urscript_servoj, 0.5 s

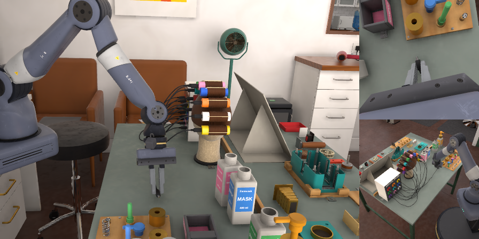R joints 64 57 84 -39 36 98, 212 -493 36, -26 -30 -92, -76 65 1, 12. Torso joints 524. Base. Camera -439 -1042 545, 76 56 -32, 60 -80 4
servoj([1.1130, 0.9932, 1.4739, -0.6755, 0.6221, 1.7094])
rq_move(228)
set_torso([0.524])
set_base([0.000, 0.000, 0.0000])

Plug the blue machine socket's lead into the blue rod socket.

servoj([1.0246, 0.7386, 1.5811, -0.5468, 0.6277, 1.2926])
rq_move(255)
set_base([0.000, 0.000, -0.0001])
